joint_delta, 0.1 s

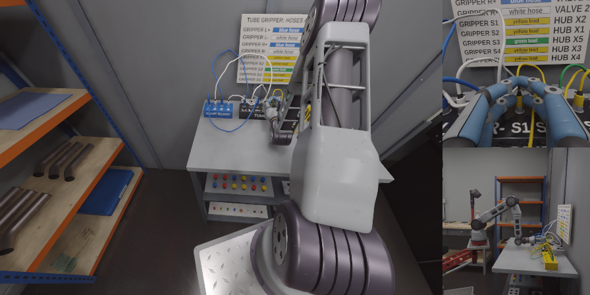R joints 30 52 124 -9 -91 91, 880 -301 92, 93 -36 9, -36 -93 -1, 0, tips 18 -1 146, 18 8 145, -18 17 144, -18 -6 144. Torso joints 411. Camera 286 166 501, 64 -20 -74, -30 -95 0

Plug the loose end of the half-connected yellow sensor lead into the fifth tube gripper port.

R500512495500499500500t500528480i500462473m500462477r500536473
